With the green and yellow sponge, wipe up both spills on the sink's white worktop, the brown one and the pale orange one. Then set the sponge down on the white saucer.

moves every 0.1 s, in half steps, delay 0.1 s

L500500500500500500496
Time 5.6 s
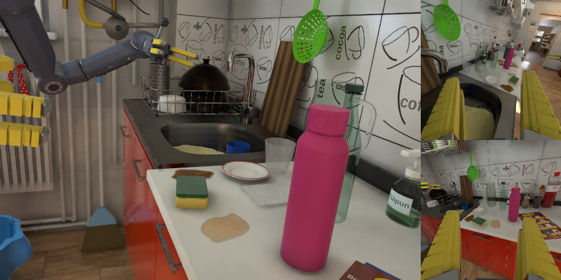C516 R451517340574507566565517426110e325517275 L473515531567507426430472434110e357544552

L504508481504504502500
L508518453512508503491
L515528424518514502500
L517534409523518503487
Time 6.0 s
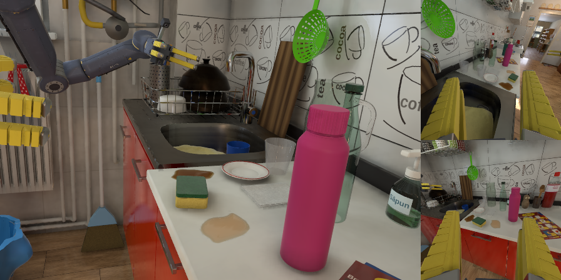C516 R451517340574507566565517426110e325517275 L475518522563513423427476436102e359543553

L519538403523518503500
L516538401525518503495
L516538401525518503500e550486512
L519538403525520505495e560484513
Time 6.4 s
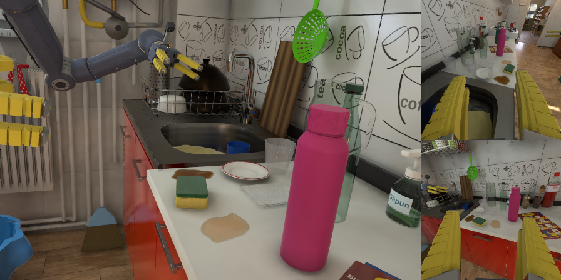C516 R451517340574507566565517426110e325517275 L478526501552528419419485443092e367540556

L518538401525520505500
L519540403525518505495
L519538403525518503500
L519538403525518503500
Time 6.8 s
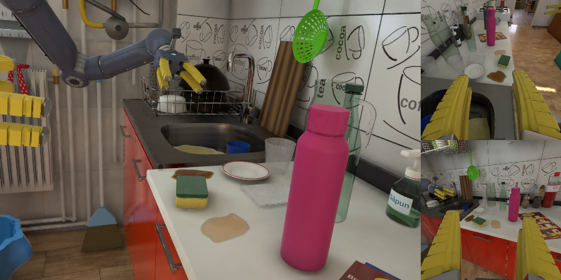C516 R451517340574507566565517426110e325517275 L482534481540544419413492452083e382536558

L518538401525518505500e596480490
L517538403525518505500e598482480
L519536403525518503500e603484469
L519536403525520503500e604486457
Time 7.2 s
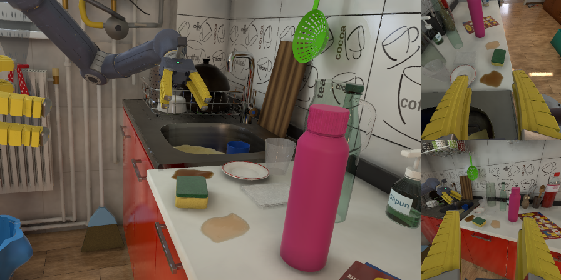C516 R451517340574507566565517426110e325518275 L486542460528558424407497463083e402532554

L519538403525520503500e604490445
L519538403525518505500e601492433
L519536403525518505500e598496424
L521536403525518503500
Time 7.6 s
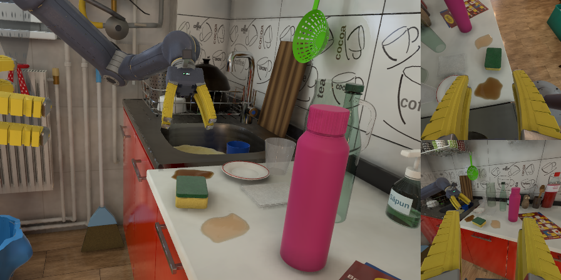C516 R451517340574507566565517426110e325518275 L489550442517570431403499475083e418531545

L517534407523518503500
L516532415521516504500
L512524436516512502500
L507514459510508501500
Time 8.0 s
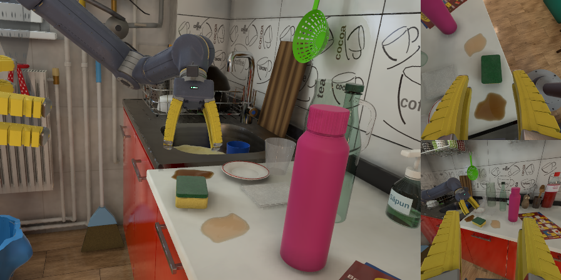C516 R451517340574507566565517426110e325518275 L493557424507581441401500487083e436529527

L504506481506504499500
L501502494
hold
L500500500
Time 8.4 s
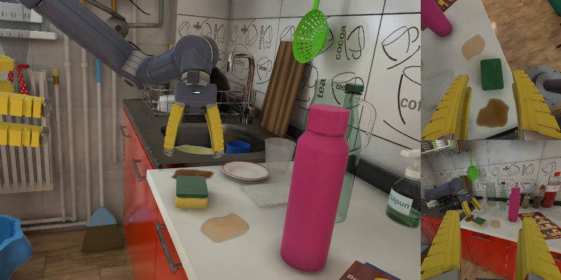C516 R451517340574507566565517426110e325517275 L493558420506583444401500489083e440528521

hold
L501516492
L502540480
L502558469e488534465
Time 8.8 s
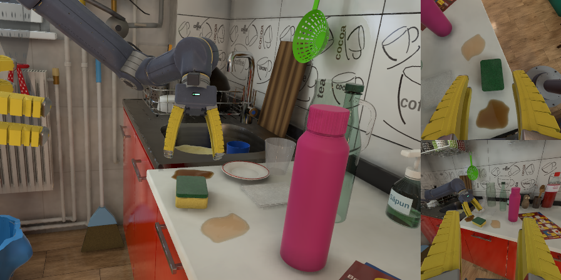C516 R451517340574507566565517426110e325517275 L493560419506583444401500489083e440529520

L504562467500498500500
L503556473
L504542483
L501528492
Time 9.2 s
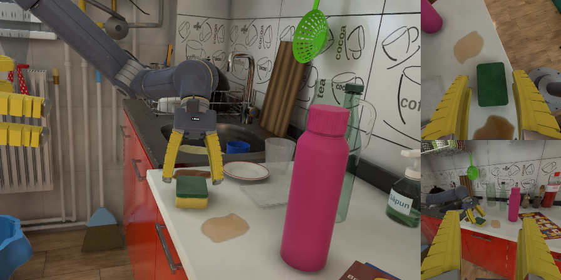C516 R451517340574507566565517426110e325517275 L494573413506583444401500489083e438536513

L500516496
L500508500
hold
L500500500
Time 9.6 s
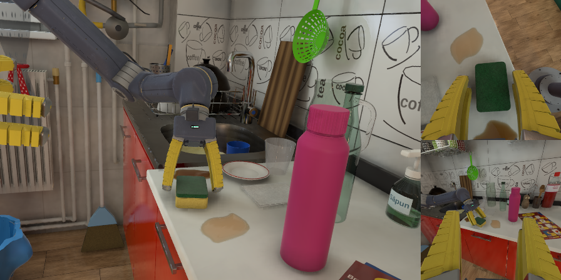C516 R451517340574507566565517426110e325517275 L494575412506583444401500489083e437537512

L500500500500500500462
hold
hold
hold
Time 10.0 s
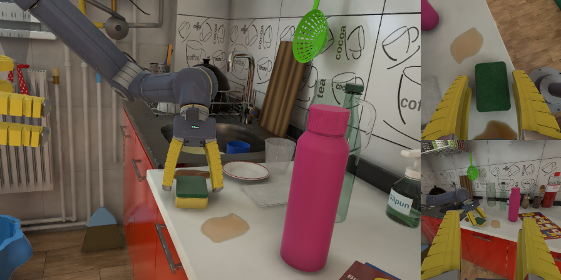C516 R451517340574507566565517426110e325517275 L494575412506583444401500489083e437537512

hold
hold
hold
hold
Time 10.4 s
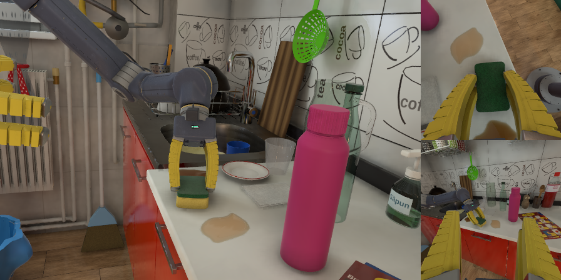C516 R451517340574507566565517426110e325517275 L494575412506583444401500489048e437537512

hold
hold
L498482500
L498466504500498500500
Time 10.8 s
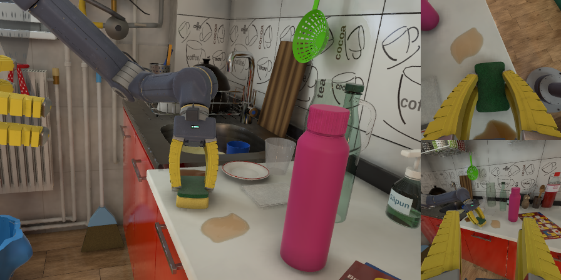C516 R451517340574507566565517426110e325517275 L494574412506583444401500489047e437536512

L498468534500488500500
L494486567500476500500
L492496588500470500500e450508570
L494496581500470500500
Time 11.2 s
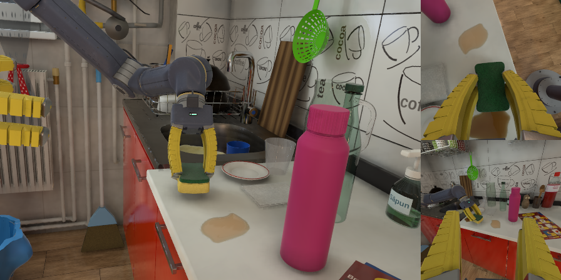C516 R451517340574507567565517426110e325517275 L493570424514583446403500474047e432536523

L495498561500478500500
L497498539500486500500
L500500516
L500500504500498500500
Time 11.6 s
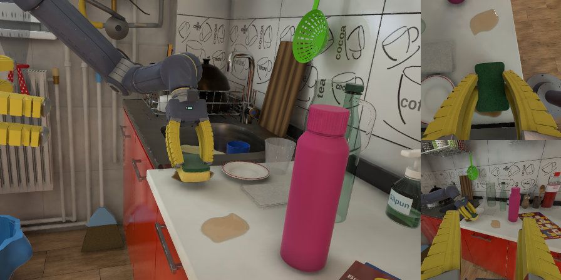C516 R451517340574507566565517426110e325517275 L493569433521583448407500463047e427536530

hold
hold
L493526511
L493548525
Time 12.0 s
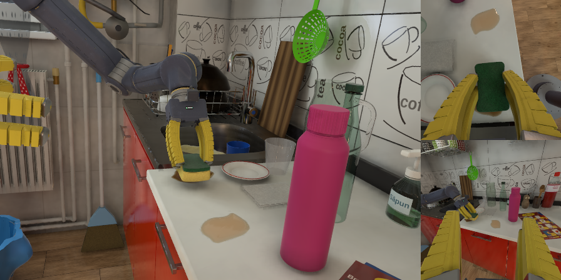C516 R451517340574507566565517426110e325517275 L492571434521583448407500463047e426536530

L514542537
L541516543
L550502550
L545502553e506486513
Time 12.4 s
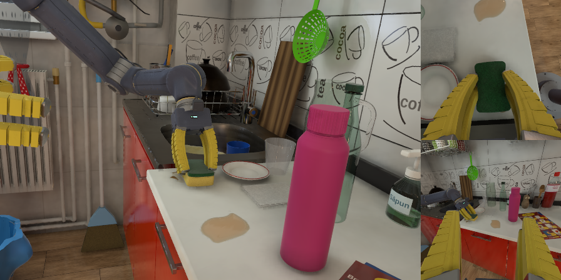C516 R451517340574507566565517426110e325517275 L498576442520583447407500463047e425535534

L527502539
L506502519
L484502504
L465504494
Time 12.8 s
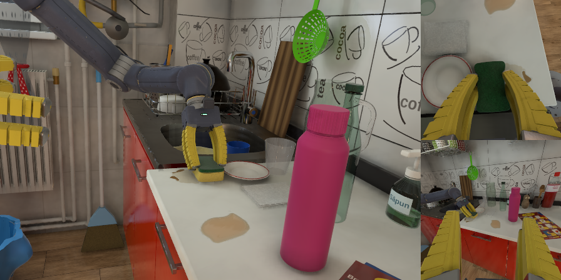C516 R451517340574507566565517426110e325517275 L500576447521582447407500463047e424534536

L448504484
L439502477
L441502477
L449504476
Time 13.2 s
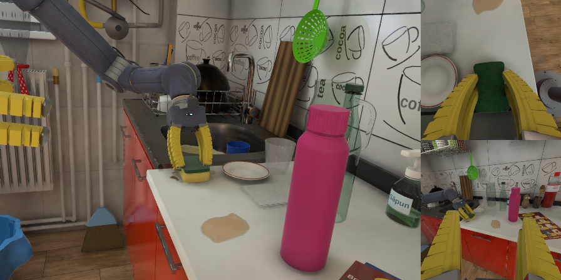C516 R451517340574507566565517426110e325517275 L489576443521583448407501463047e420535538

L465504462
L480498448
L500476450e524510463
L519454457500498502500
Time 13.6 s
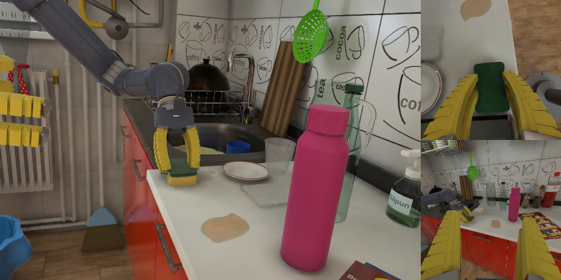C516 R451517340574507566565517426110e325517275 L485575435521583448407500463047e421538534

L546460446500492500500
L564484428500484500500
L572500415500480500500e553508407
L572500415500478500500e562486416
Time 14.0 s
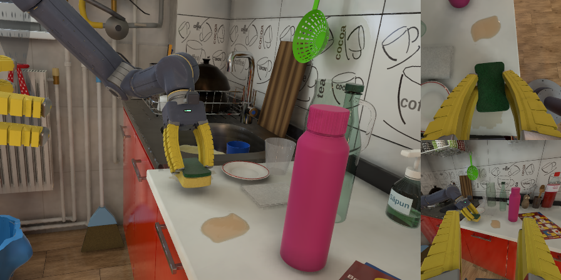C516 R451517340574507566565517426110e325517275 L497570421525583450411500455047e432539519

L574498414500478500500e572468425
L575498416500476500500e572456427
L575498416500476498500e569452421
L571504421500480498500e561452422
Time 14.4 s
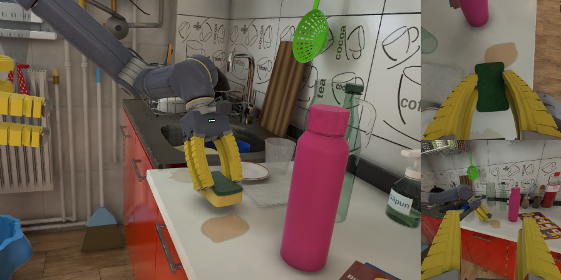C516 R451517340574507566565517426110e325517275 L512570403533583455419499441047e446530502

L553526441500488498500e539468437
L531546460e512496452
L498538464e500508468
L474516455e505498477
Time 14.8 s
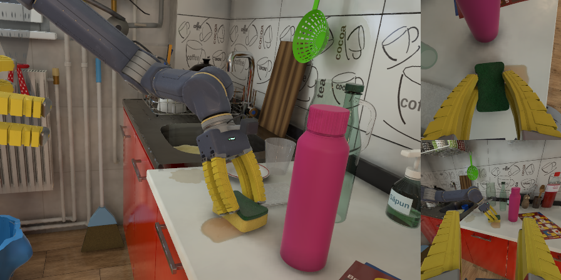C516 R451517340574507566565517426110e325517275 L519576393535583457423500437047e451527491

L460504450e506496479
L456504451e506496479
L457504459e506492483
L462504470e505496489
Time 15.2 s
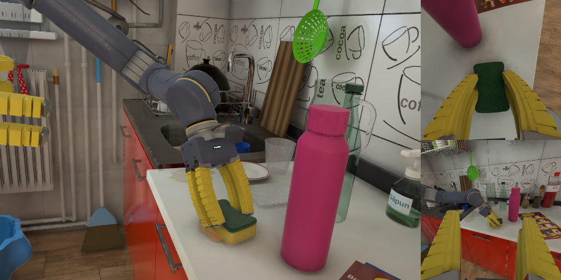C516 R451517340574507566565517426110e325517275 L511576383536583457423500437047e453525487

L472504483
L481504494
L495504511
L507504523
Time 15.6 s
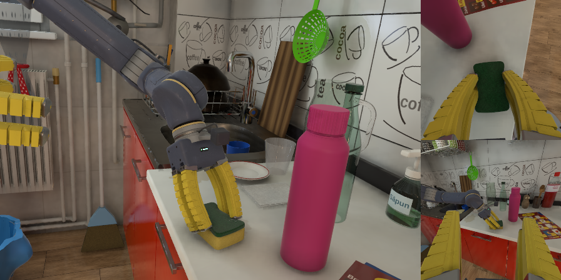C516 R451517340574507566565517426110e325517275 L507576381536582456423500437047e453526487

L518504534
L527498541
L523476544
L517454544500496500500
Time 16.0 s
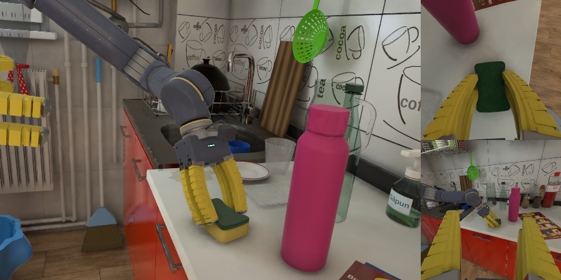C516 R451517340574507566565517426110e325517275 L511574389536583456423500437047e454524493

L514458547500484500500
L514480553500470500500
L513496555500464500500e502486530
L513494555500462500500e522450534
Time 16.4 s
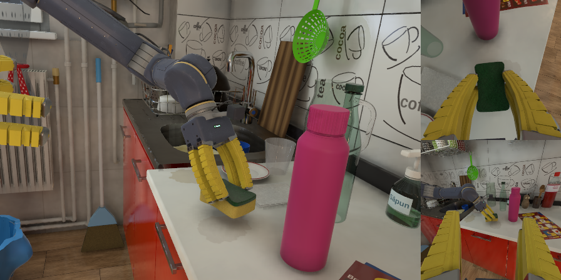C516 R451517340574507566565517426110e325517275 L514569399543582463435500424047e454520500

L515492555500462500500e540416531
L515494555500462502500e543402525
L513494557500462502500e540404517
L513494559500462502500e535410508
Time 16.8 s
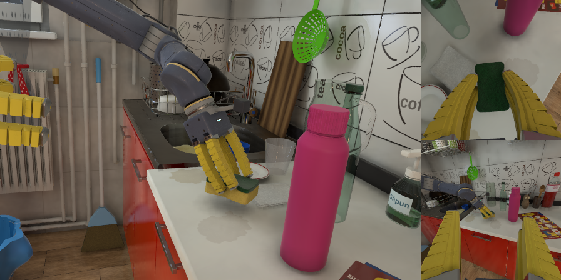C516 R451517340574507566565517426110e325517275 L516568409551582474455500411047e460507505

L513494559502460502500e529420503
L515494557502462502500e522434497
L513492557500462500500e516446498
L513492557500462500500e512458499
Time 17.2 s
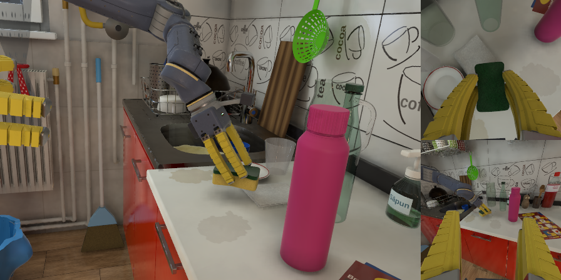C516 R451517340574507566565517426110e325517275 L520566423556582491485499401047e467488507

L513494555500460502500e508468499
L513494555502462502500e506478497
L511494557502462502500e504482500
L510494553500464500500e504480500
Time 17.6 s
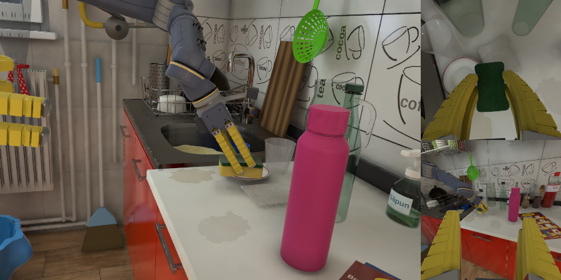C516 R451517340574507566565517426110e325517275 L522565435556583507513500401047e468483508

L509496537500472500500e505480495
L507496523502482500500e505482493
Le503490494
hold
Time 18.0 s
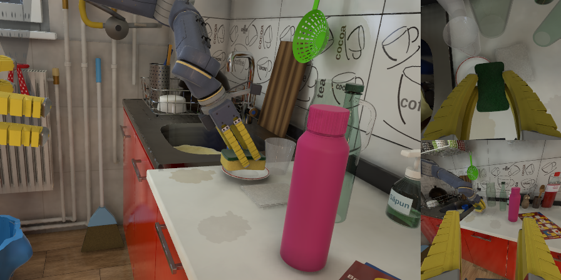C516 R451517340574507566565517426110e325517275 L524564440554583515527500404047e469480507

L500500500
hold
L501502508
L509514543
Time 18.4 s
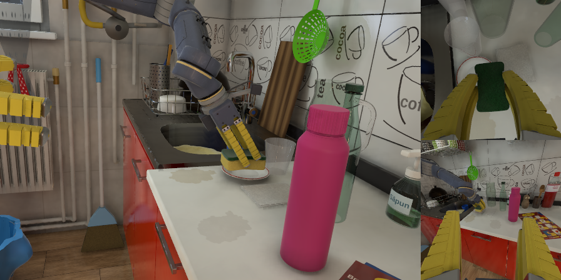C516 R451517340574507566565517426110e325517275 L524564441554583515527500404047e469480507

L517528576
L516534569
L508532533
L503522506
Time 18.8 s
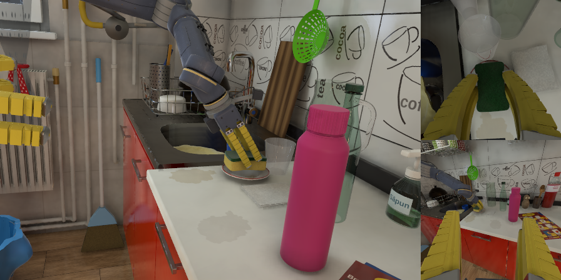C516 R451517340574507566565517426110e325517275 L527570452554583515527500404047e466483515

L500514502500500500531
L500506500
hold
hold
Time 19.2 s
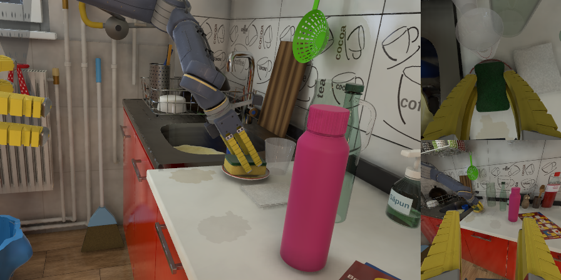C516 R451517340574507566565517426110e325517275 L527572453554583515527500404057e465484515

hold
hold
hold
hold
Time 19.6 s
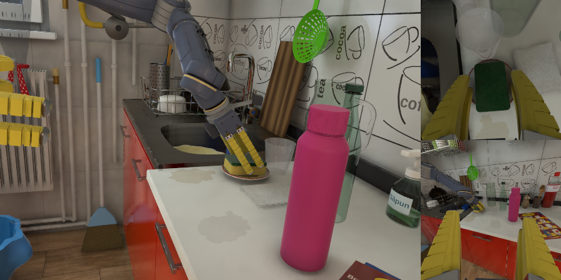C516 R451517340574507566565517426110e325517275 L527572453554583515527500404079e465484515

L490468497
L479438494500500500531e504458516
L462428488500500498500e504450514
L448440486502500496500e506446503
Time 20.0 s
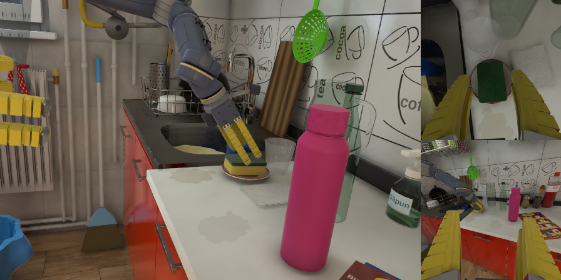C516 R451517340574507566565517426110e325517275 L522563452555582515527500404079e466478517

L440446483502500496500e511436493
L440446483502498496500e514428482
L440446483502498498500e513428476
L444450485502500498500e511434474
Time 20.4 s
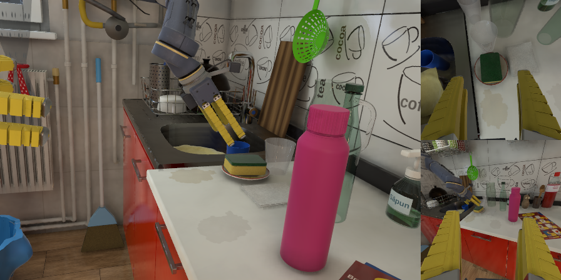C516 R451517340574507566565517426110e325517275 L511553448558580515527499404104e467468516

L463468490e506456481
L486490498502498500500e505484487
hold
hold
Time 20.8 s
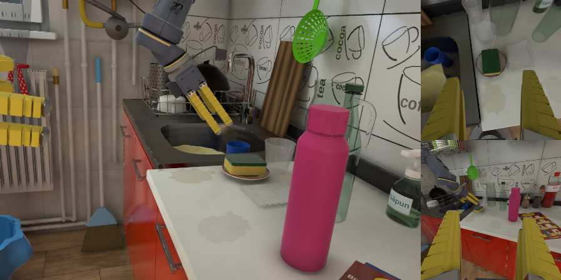C516 R451517340574507566565517426110e325517275 L505547447559579516527500404110e469458513

hold
hold
hold
hold
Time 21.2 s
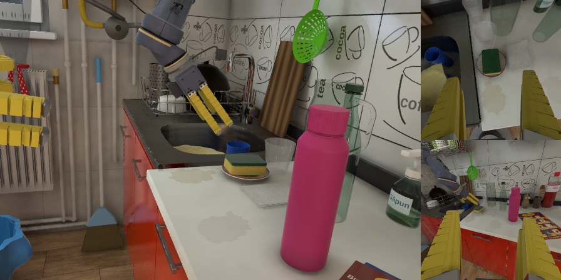C516 R451517340574507566565517426110e325517275 L505547447558580516527500404110e469458513

hold
hold
hold
hold
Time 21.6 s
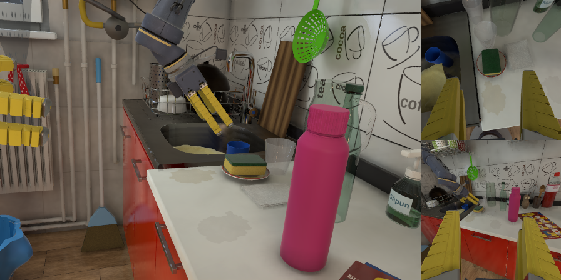C516 R451517340574507566565517426110e325517275 L505547447558580516527500404110e469458513

hold
hold
hold
hold
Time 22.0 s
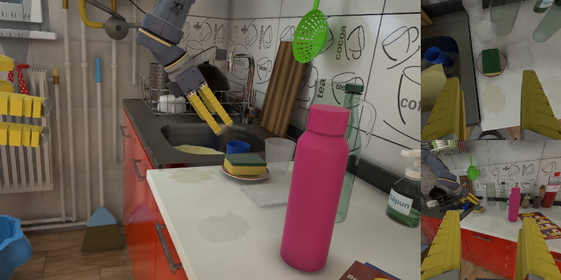C516 R451517340574507566565517426110e325517275 L505547447558580516527500404110e469458513

done
